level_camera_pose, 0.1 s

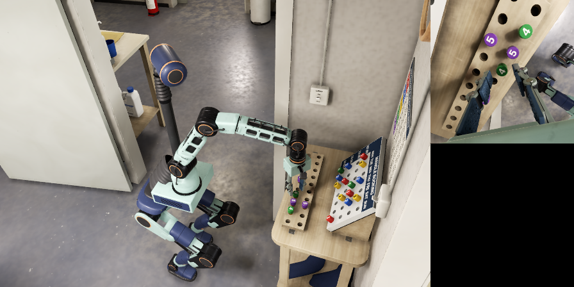R 225 1258 1029, 2 100 -1, -92 1 -38, 45. Base. Camera 2115, -7 68 73, 100 10 0
R556815507502600499408501462045 B500500500

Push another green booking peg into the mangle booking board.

R556820507
